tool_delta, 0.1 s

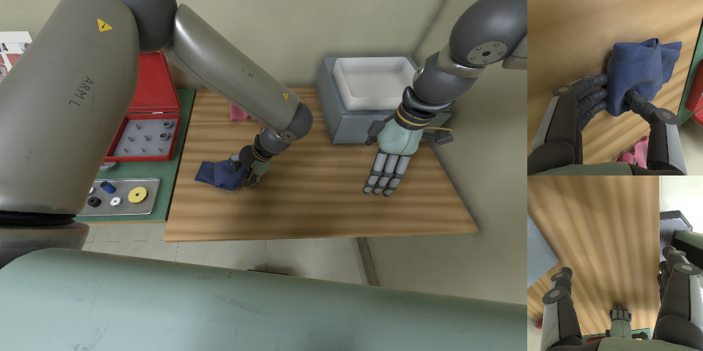R 274 422 297, -1 100 1, -14 1 -99, 126, tips 0 -76 145, 23 74 147, 0 73 147, -23 74 147. L -70 562 363, -42 89 16, -83 -45 34, 25, tips 0 23 145, 23 -19 146, 0 -19 146, -23 -20 146. Base. Camera 585, 0 85 53, 100 0 0

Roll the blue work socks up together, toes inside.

R500500500t500500500i500500500m500500500r500500500 L500502503497500500475t500474489i500513495m500512495r500512496 B500500500
